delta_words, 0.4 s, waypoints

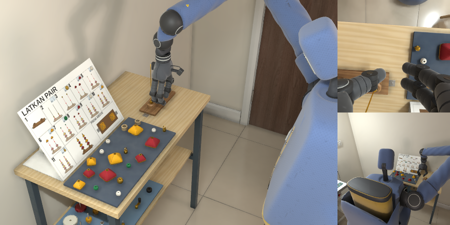R -17 1057 1514, 0 100 0, -46 0 -89, 27, tips 0 -26 177, 15 24 178, -15 24 178. Base. Camera 1945, 0 60 80, 100 -1 0

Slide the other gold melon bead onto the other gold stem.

R left 55 down 22 near 137 tipaway 0 open 1t500500500i500500500m500500500 B500500500
